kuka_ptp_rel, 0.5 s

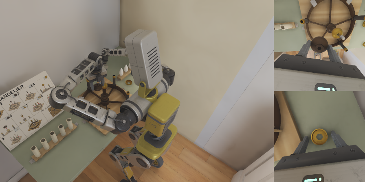R joints 86 20 -120 37 -35 60 -81, 621 -169 18, 9 47 -88, 98 -17 1, 76. L joints 120 30 -94 110 -62 92 64, 350 75 266, 0 0 -100, -28 -96 0, 57. Torso joints 332. Base. Camera -284 627 1147, 36 -57 -74, -79 -61 8

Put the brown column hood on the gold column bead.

R: PTP_REL {A1 0.23, A2 0.06, A3 -0.09, A4 0.33, A5 -0.07, A6 -0.07, A7 0.24}
L: PTP_REL {A1 0.56, A2 -14.19, A3 0.72, A4 -15.06, A5 1.69, A6 1.15, A7 -3.93}
L: GRIP(47.1)
SET_torso({t1 -1.0})
